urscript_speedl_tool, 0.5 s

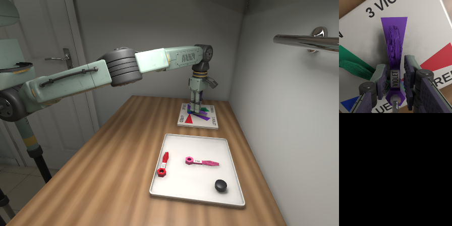R 136 330 729, 0 100 0, -65 0 -76, 23. Base. Camera 388, 1 45 89, 100 -1 0

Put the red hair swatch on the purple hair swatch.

speedl(in_tool([0.010, 0.032, -0.084, 0.00, 0.00, 0.08]), a=5)
rq_move(188)
set_base([0.000, 0.000, 0.000])
